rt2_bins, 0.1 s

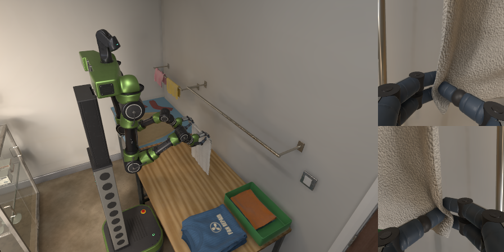R 564 -234 458, 98 10 -17, 17 0 98, 0, tips 0 -4 140, 12 9 144, -12 10 145. L 564 -22 459, 98 -11 -17, -17 0 -98, 0, tips 0 5 140, 12 -9 145, -12 -11 145. Base. Camera -169 -1261 1349, 42 73 -54, 87 -48 3

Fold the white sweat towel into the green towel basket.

0 130 125 131 128 127 128 254 128 128 128 128 128 128 128 128 128 130 126 131 128 127 128 255 128 128 128 128 128 128 128 128 128 128 128 128
